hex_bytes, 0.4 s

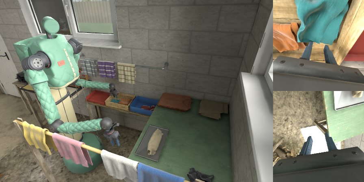R -221 1036 888, 22 97 -10, 89 -24 -38, 40. L -368 1303 1948, 9 97 22, -83 -5 56, 36. Base. Camera 1974, -3 53 85, 100 6 0

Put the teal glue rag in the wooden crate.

805802800800800800A307D38118C88218BF88BAA5800800800
